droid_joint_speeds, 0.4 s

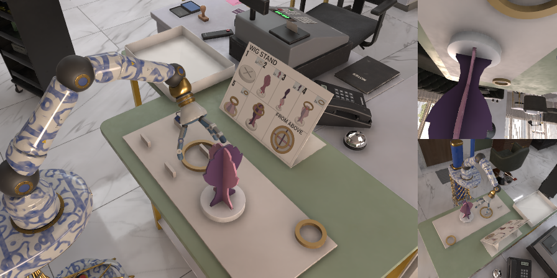R joints -3 39 -1 82 -47 69 43, 596 -157 149, 0 -70 -72, 95 -23 22, 142, tips 0 -93 140, 80 46 141, -80 46 140. Torso joints 571. Base. Camera 109 -873 1045, 40 58 -71, 81 -58 -2

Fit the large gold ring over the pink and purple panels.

[0.46, 0.08, 0.41, -0.23, 0.82, -0.17, -0.52, 0.00, 0.000, 0.000, 0.000, 0.000, 0.000, 0.000, 0.000, 0.000, 0.000, 0.000, 0.000, 0.000, 0.000]
